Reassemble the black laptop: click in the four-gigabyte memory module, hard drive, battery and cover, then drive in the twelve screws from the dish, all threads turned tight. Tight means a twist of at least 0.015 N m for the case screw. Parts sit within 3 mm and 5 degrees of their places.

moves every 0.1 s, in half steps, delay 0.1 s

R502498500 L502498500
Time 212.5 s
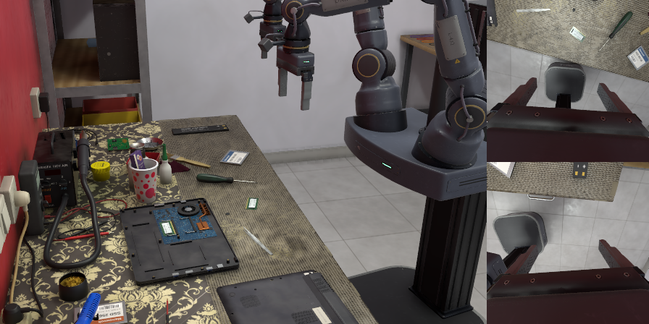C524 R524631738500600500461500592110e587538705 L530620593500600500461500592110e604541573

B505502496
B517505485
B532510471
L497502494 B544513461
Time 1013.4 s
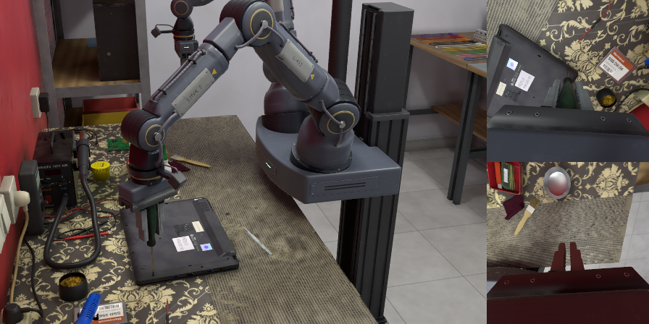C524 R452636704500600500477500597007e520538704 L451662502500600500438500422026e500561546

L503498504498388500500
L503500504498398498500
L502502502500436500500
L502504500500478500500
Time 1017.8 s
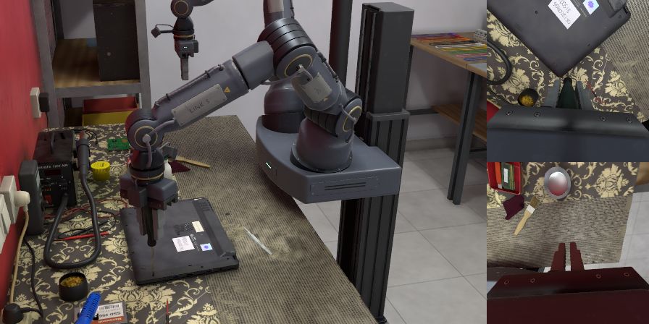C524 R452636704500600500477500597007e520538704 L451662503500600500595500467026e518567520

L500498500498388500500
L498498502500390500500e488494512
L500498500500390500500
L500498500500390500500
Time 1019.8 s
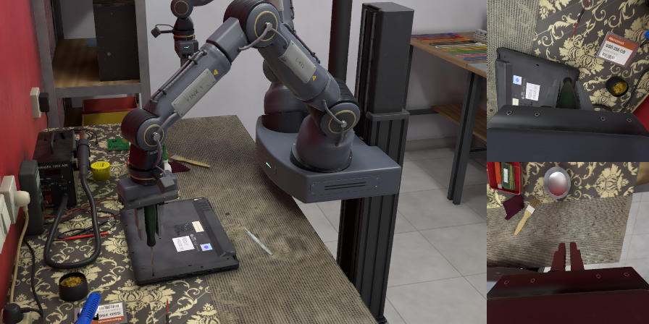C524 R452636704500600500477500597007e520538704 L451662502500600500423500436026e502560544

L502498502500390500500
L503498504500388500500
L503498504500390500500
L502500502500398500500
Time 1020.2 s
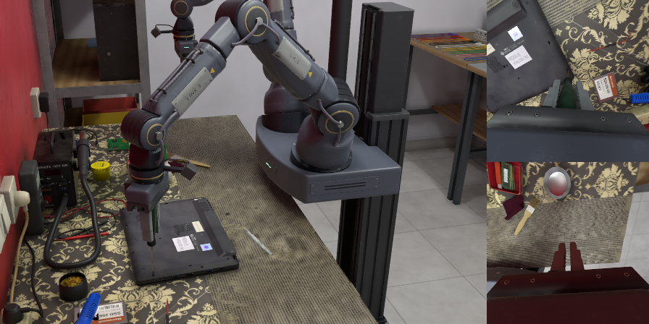C524 R452636704500600500477500597007e520538704 L451662502500600500495500400026e497561550

L502504502500434500500
L502504502500476500500
L504506499
L502504500500508500500
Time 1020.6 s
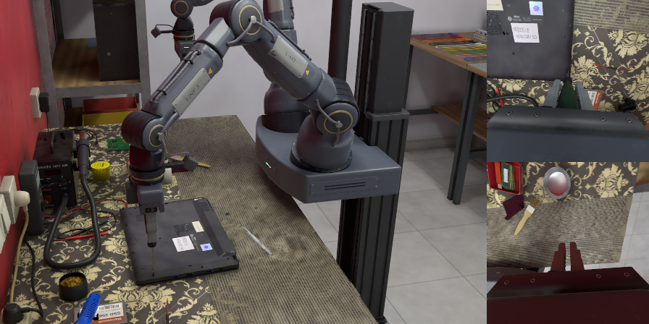C524 R452636704500600500477500597007e520538704 L451663503500600500525500403026e495562552

L502504500500546500500
L502506498500588500500
L502506498500610500500
L502504498500614500500
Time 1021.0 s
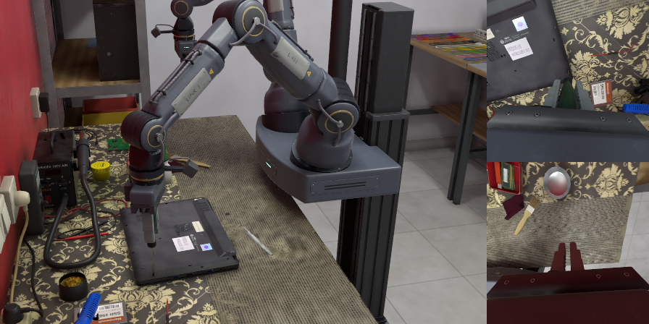C524 R452637704500600500477500597007e520538704 L451663502500600500472500404026e498561548

L502504498500614500500
L502504498502612500500
L502504498502616500500
L500504500500616500500
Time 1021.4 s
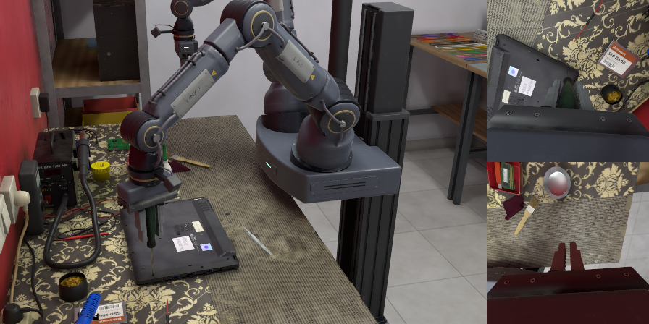C524 R452637704500600500477500597007e520538704 L451663502500600500410500455026e502561542

L500506500500616500500
L500506500502612500500
L502506500502614500500
L502506502500612500500
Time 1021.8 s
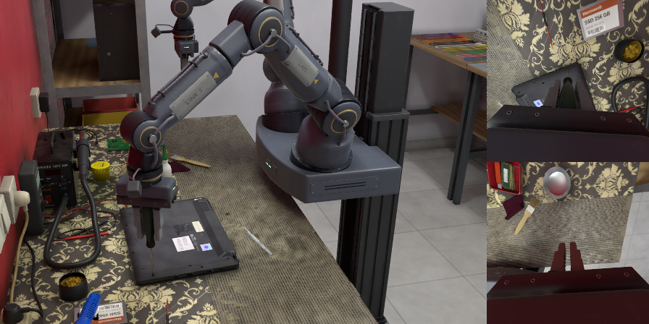C524 R452636704500600500477500597007e520538704 L450663502500600500407500536026e506561536

L502506502500616500500
L502506502502616500500e519512468
L502506502502614500500
L504506501500614500500
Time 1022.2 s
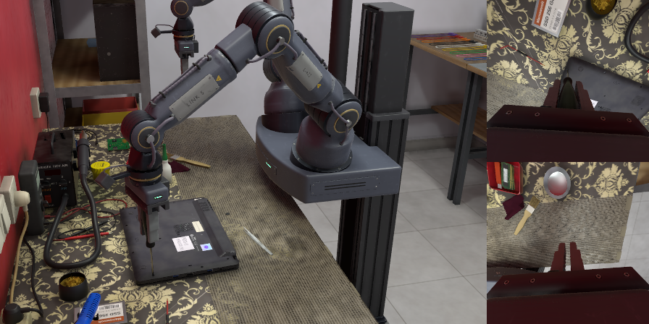C524 R452637704500600500477500597007e520538704 L450663502500600500465500594026e510563531

L504506501500612500500
L504506501500616500500
L504506501500616498500
L504506501500616498500
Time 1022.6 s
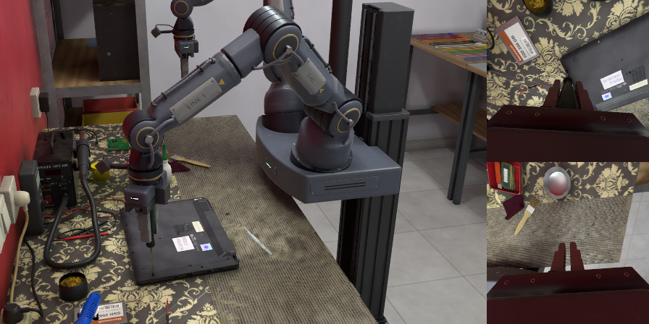C524 R452636704500600500477500597007e520538704 L450663503500600500546500589026e513564527

L506506501500614500500
L506506499500612500500
L506506499500616500500
L506506499500612500500
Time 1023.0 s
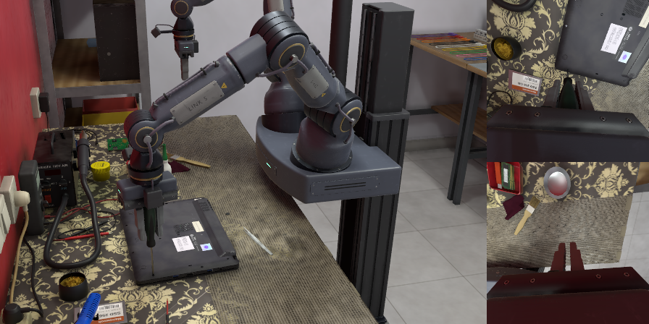C524 R452636704500600500477500597007e520538704 L451663503500600500597500526026e516566522

L506506499500614500500
L506506499500612500500
L506506497500614500500
L504506497500608500500
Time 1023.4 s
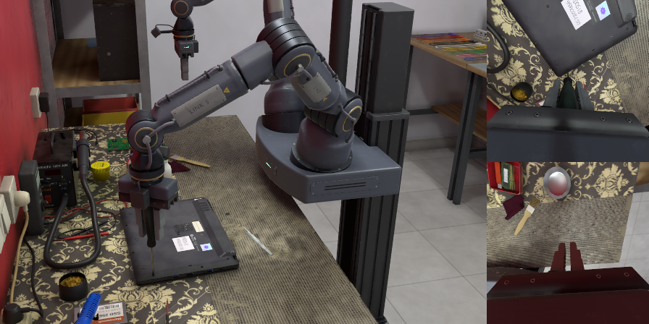C524 R452636704500600500477500597007e520538704 L451663503500600500584500446026e519569518

L504506497500566500500
L504506499500526500500
hold
hold
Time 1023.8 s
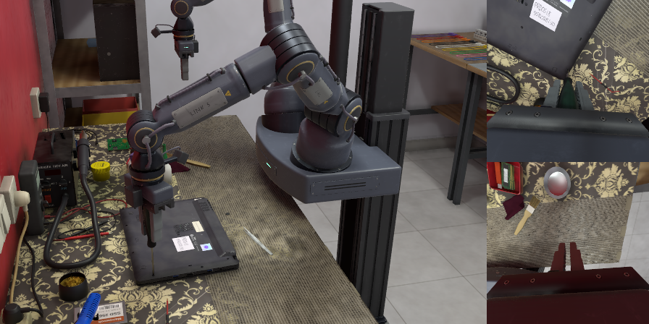C524 R452636704500600500477500597007e520538704 L451663503500600500565500424026e520570517

L502498500
L502494500500494500500
L502492500500456500500
L502494502498414500500
L498496502498394500500e490490514
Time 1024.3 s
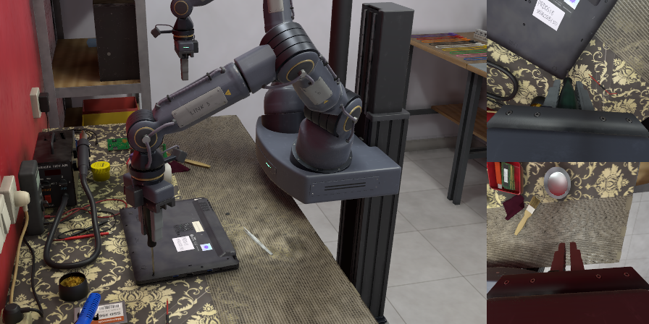C524 R452636703500600500477500597007e520538704 L451663503500600501580500440026e519568519

L498498502500388500500
L500498500500388500500
L500496500500388500500
L498496502500388500500
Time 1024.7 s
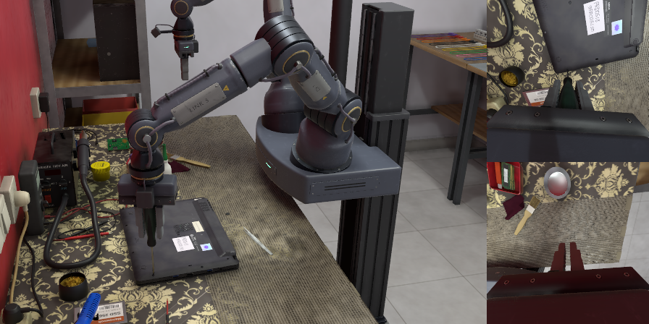C524 R452636704500600500477500597007e520538704 L451663503500600500598500519026e517566522

L500498500500388500500
L500500500500390500500
L500498500500388500500
L500498500500388500500
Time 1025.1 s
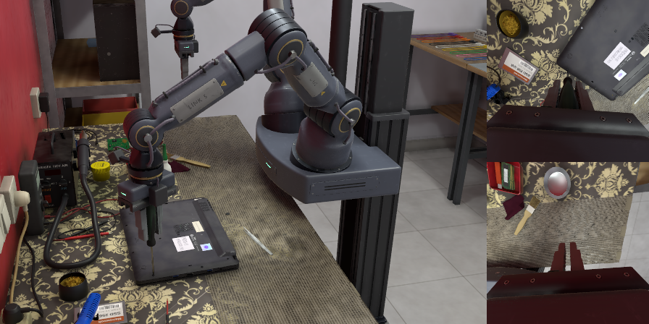C524 R452636704500600500477500597007e520538704 L450663503500600500552500586026e514564527

L502498498500390500500
L502498498500390500500
L502498500500390500500
L502498500500388500500
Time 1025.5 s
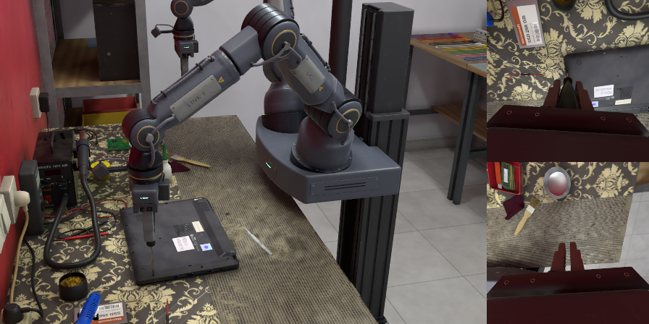C524 R452636704500600500477500597007e520538704 L450662502500600500471500596026e510562531

L502498500500390500500
L502498500500390500500
L504498499500388500500
L504498499500390500500
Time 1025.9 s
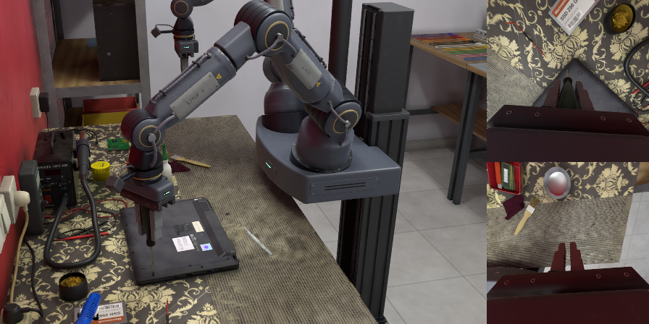C524 R452636704500600500477500597007e520538704 L450662502500600500410500543026e507561536

L504500499500390500500
L504498499500388500500
L504498501500390500500
L504498501500388500500
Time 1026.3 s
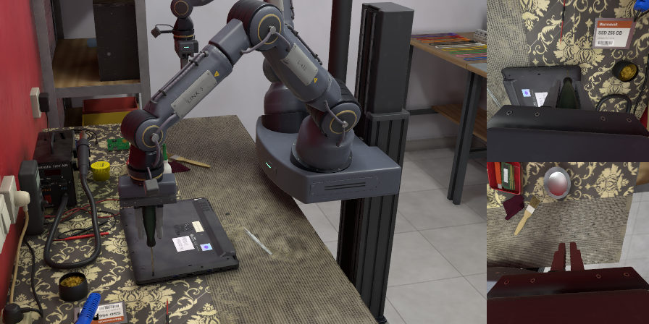C524 R452636704500600500477500597007e520538704 L451662502500600500407500462026e503560542

L502500502500390500500
L502498502500390500500e481502521
L503498504500390500500
L505498503500388500500
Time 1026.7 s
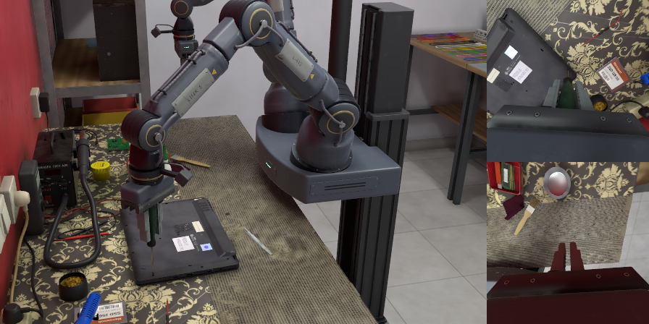C524 R452636704500600500477500597007e520538704 L451662502500600500465500406026e499560547

L502500502500398500500
L502502502500436498500
L502506500
L502506500
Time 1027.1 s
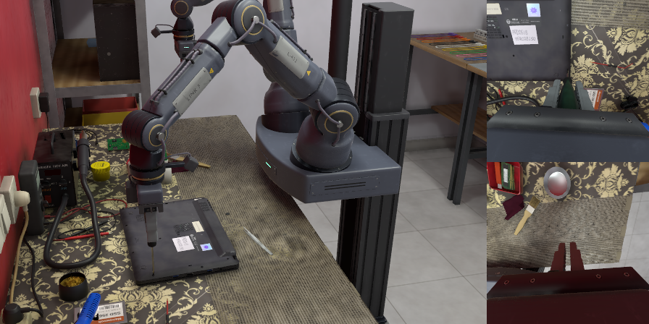C524 R452636704500600500477500597007e520538704 L451663503500600500524500403026e496562551

L502504500500508502500
L502506500498546500500
L502506500500588500500
L502506498500608500500
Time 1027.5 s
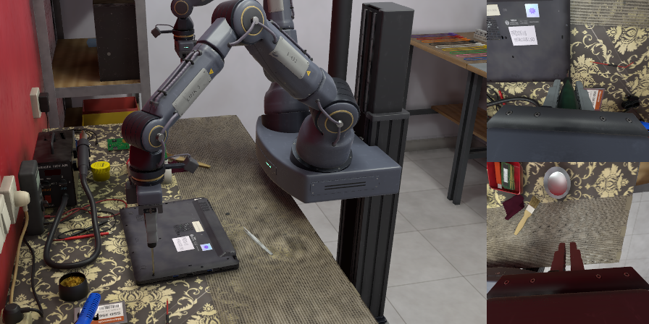C524 R452636704500600500477500597007e520538704 L451663502500600499502499400026e497561549

L502506498502614500500
L502506498502614500500
L502506500500614500500
L502506500500612500500
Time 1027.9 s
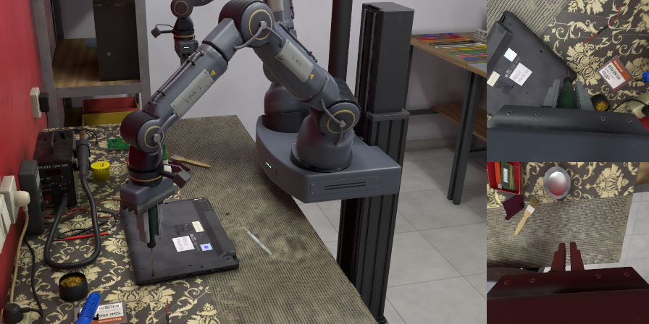C524 R452637704500600500477500597007e520538704 L451663502500600500435500424026e501561544

L502506500502612500500
L502506500502612500500
L502506500502614500500
L502506502500614500500
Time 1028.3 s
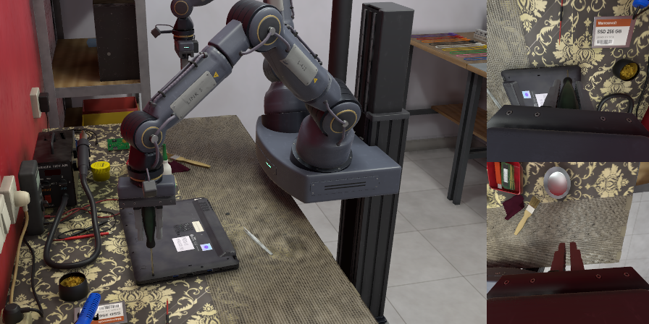C524 R452636704500600500477500597007e520538704 L450663502500600500400500507026e506561537

L502506502500612500500
L502506502500614500500
L502506502502614498500
L502506502500616498500
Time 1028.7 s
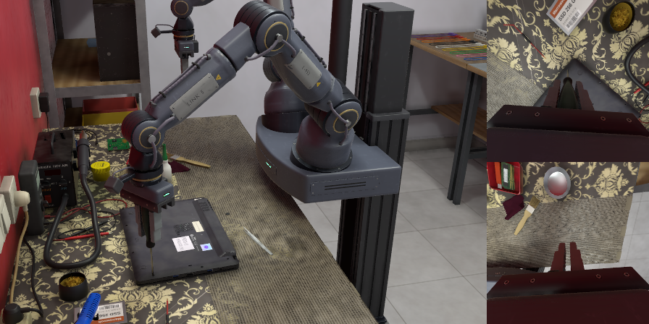C524 R452636704500600500477500597007e520538704 L450663502500600500437500578026e509562532

L504506501500614500500
L504506501500612500500
L504506501500614500500
L504506501500614500500
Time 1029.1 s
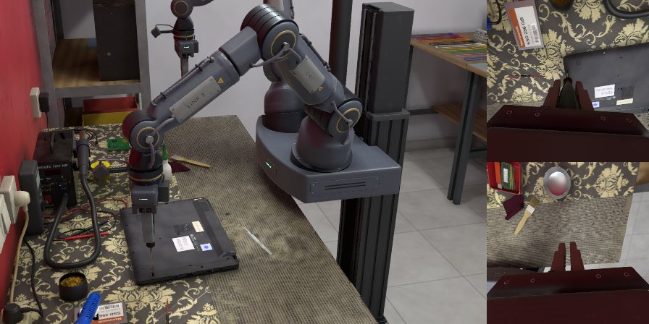C524 R452636704500600500477500597007e520538704 L450663503500600500516500599026e512564528

L504506501500614500500
L504506499500616500500e516518473
L506506499500616500500
L506506499500616500500
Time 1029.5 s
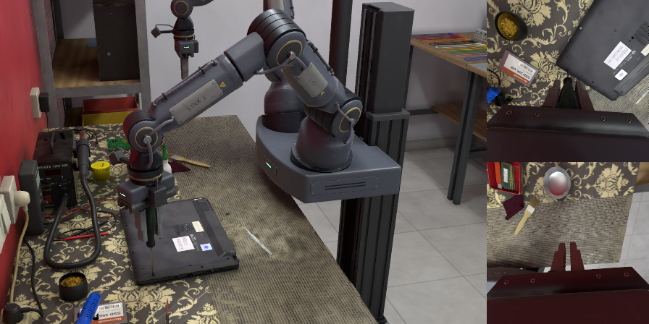C524 R452637704500600500477500597007e520538704 L450663503500600500583500555026e516566523

L506506499500616500500
L506506499500614500500
L506506499500614500500
L506506497500614500500
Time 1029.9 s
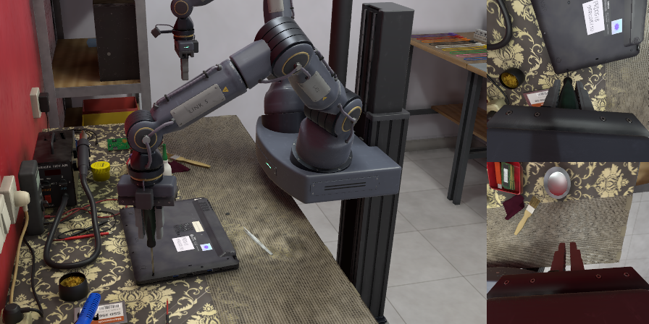C524 R452636704500600500477500597007e520538704 L451663503500600500597500475026e519569519

L504506497500606500500
L504506497500570500500
hold
hold
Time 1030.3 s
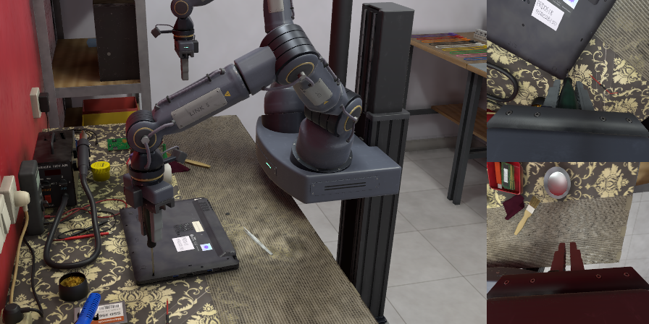C524 R452636704500600500477500597007e520538704 L451663503500600500565500424026e520571516

hold
L504498499
L504494499498494500500
L502492502498456500500
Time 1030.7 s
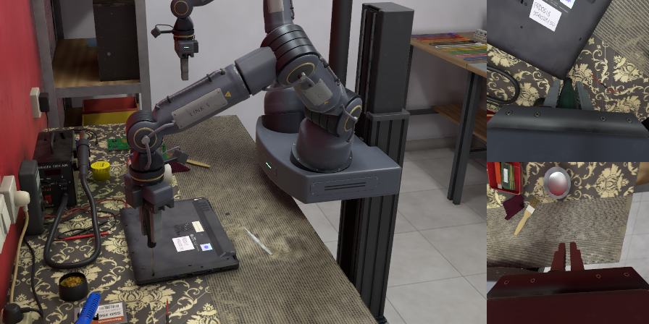C524 R452636703500600500477500597007e520538704 L452663503500600500567500426026e520570517

L498494502500414500500
L498496502500394500500
L500498502500388500500
L500498502500390500500
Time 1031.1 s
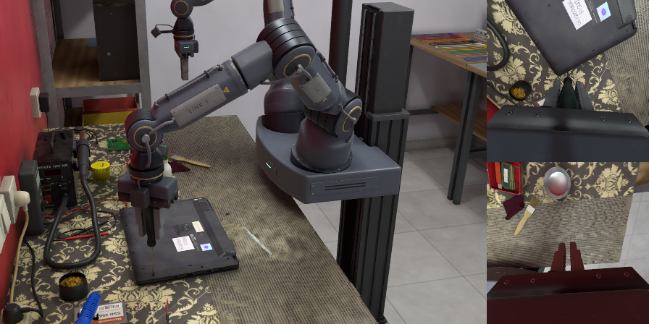C524 R452636704500600500477500597007e520538704 L451663503500600500599500488026e518567520

L500498500498388500500e490492514
L500498500498390500500
L500498500500388500500
L500498500500386500500
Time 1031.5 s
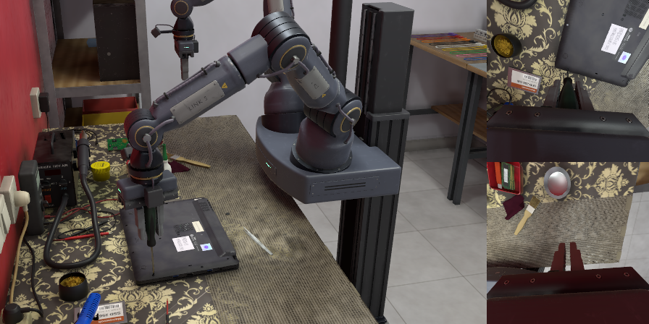C524 R452636704500600500477500597007e520538704 L451663503500600500576500565026e516565524

L500498500500386500500
L500498500500388500500
L500498498500390500500
L500498498500390500500
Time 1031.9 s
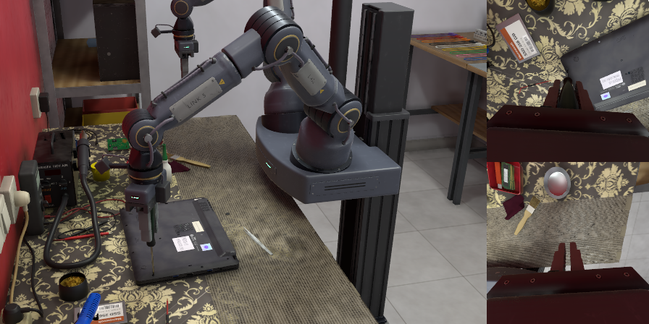C524 R452636704500600500477500597007e520538704 L450663502500600500503500600026e512563528

L502498500500388500500
L504498499498388500500
L504498499498388500500
L502498500500390500500
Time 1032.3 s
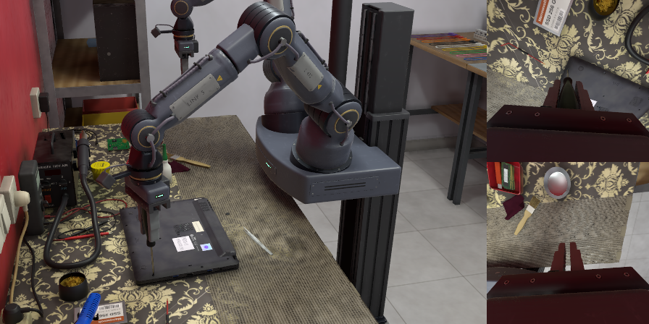C524 R452636704500600500477500597007e520538704 L450662502500600500428500569026e509562533

L502498500500388500500
L504498499500390500500
L504498499500388500500
L504498499500388500500
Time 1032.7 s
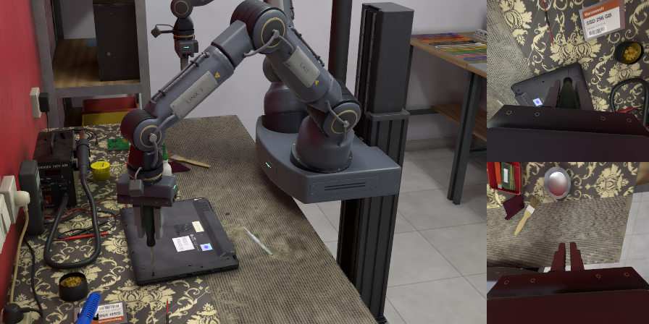C524 R452636704500600500477500597007e520538704 L451663502500600500400500494026e505561538

L504498499500388500500
L504498501498390500500
L504498501498388500500
L503498504500390500500
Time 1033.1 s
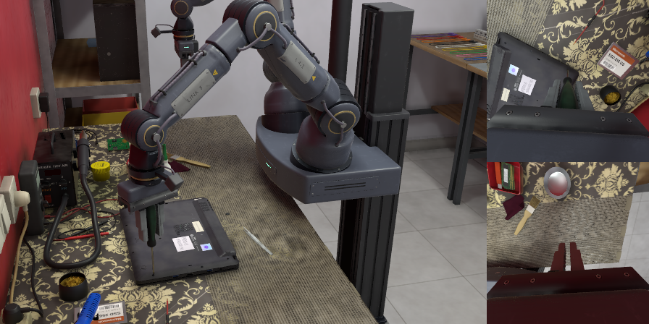C524 R452636704500600500477500597007e520538704 L451662502500600500438500421026e501560544

L503500504500390500500
L502500502500390500500
L502498502500398500500
L502502502498436500500e489504510
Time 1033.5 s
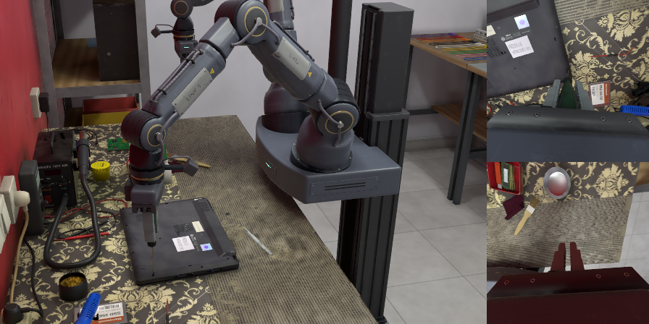C524 R452636704500600500477500597007e520538704 L451663502500600500514500401026e497561550

L502506502
L502506500
L502504500500508500500
L502504500500546500500
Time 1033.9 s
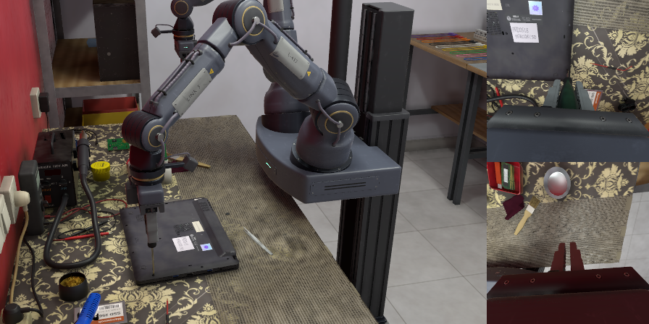C524 R452636704500600500477500597007e520538704 L451663503500600500523500403026e497562550

L502504498500588500500
L502504498502610500500
L502504498502614500500
L502504498500616500500
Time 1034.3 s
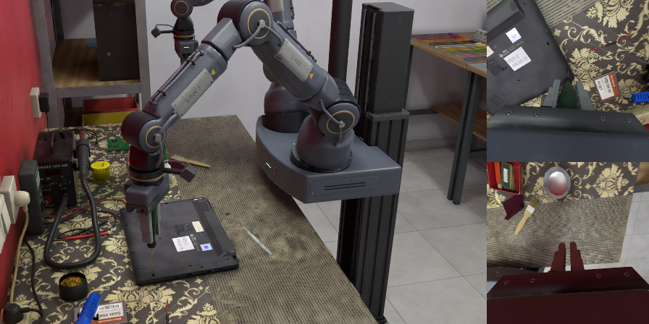C524 R452637704500600500477500597007e520538704 L451663502500600500453500412026e501561544

L502504500500616500500
L502504500502612500500
L502504500502616500500
L502504500502616500500
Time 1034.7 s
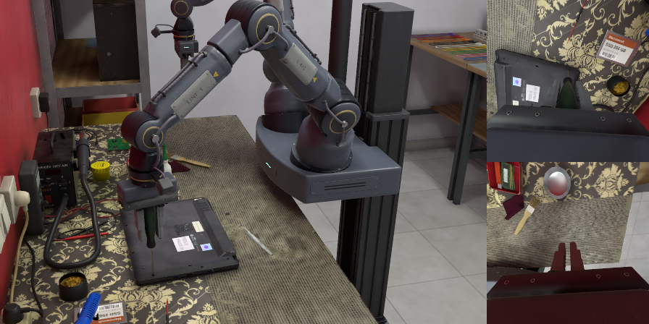C524 R452636704500600500477500597007e520538704 L451663502500600500403500476026e505561539

L500504500500614500500
L500504502500614500500
L502506502500612500500
L502506502500614500500
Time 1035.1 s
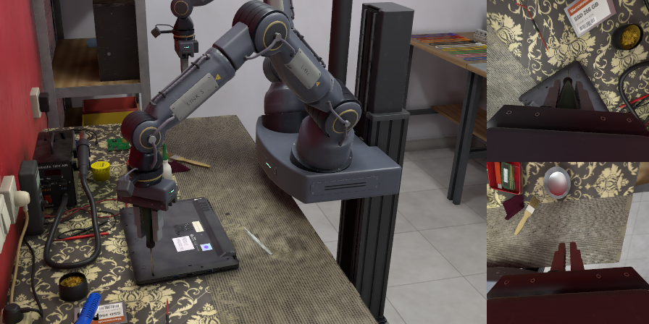C524 R452636704500600500477500597007e520538704 L450663502500600500417500555026e508562534

L502506502500614498500
L502506502500614498500
L504506501502614500500
L504504501502614500500
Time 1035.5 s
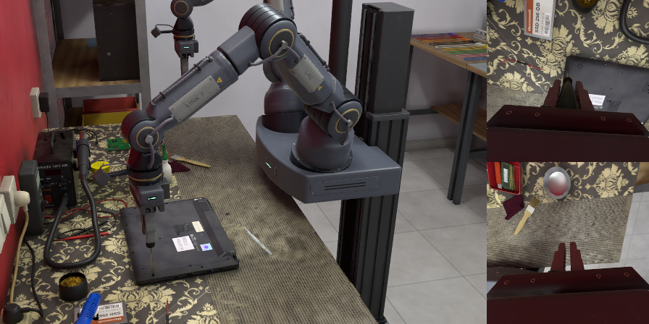C524 R452637704500600500477500597007e520538704 L450663503500600500484500599026e511563529

L504504501500616500500
L504506501500614500500
L504506501500614500500
L504506501500614500500
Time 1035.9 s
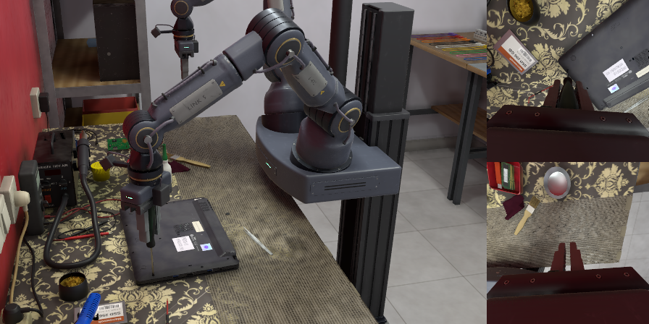C524 R452636704500600500477500597007e520538704 L450663503500600500562500578026e514565525

L504506499500616500500
L506506499500614500500
L506506499500612500500
L506506499500616500500
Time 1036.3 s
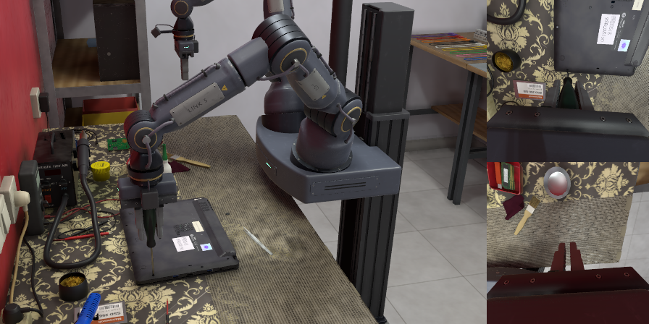C524 R452636704500600500477500597007e520538704 L451663503500600500600500506026e517568521

L506506499500614500500e516520475
L506506497500616500500
L506506497500608500500
L504506497500566500500
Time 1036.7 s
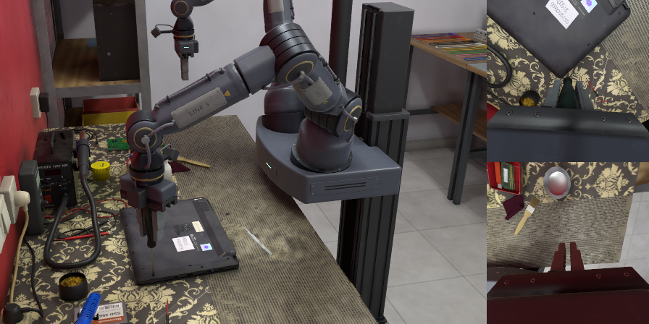C524 R452636704500600500477500597007e520538704 L451663503500600500573500431026e520571516

L504506499500526500500
hold
hold
L502498500
L502494500500492500500
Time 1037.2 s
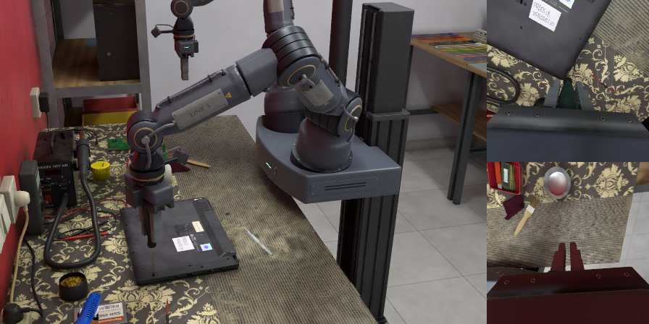C524 R452636704500600500477500597007e520538704 L451663503500600500565500424026e521571516

L502492500500454500500
L502494502500414500500
L500496502500394500500
L498498502498390500500
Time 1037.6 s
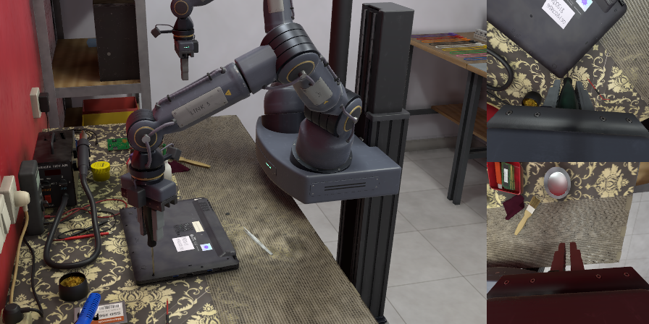C524 R452636704500600500477500597007e520538704 L451663503500600500591500458026e519569519

L498498500498388500500
L500498502500386500500
L500498500500388500500
L500498500500392500500
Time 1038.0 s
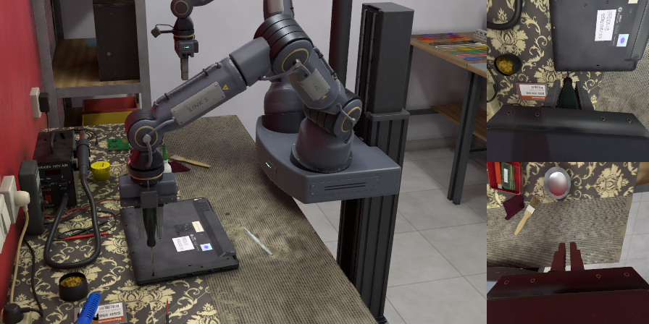C524 R452636704500600500477500597007e520538704 L451663503500600500592500540026e516566523

L500498500500390500500
L500498500500386500500
L500498498500390500500
L502498498500390500500e488494514
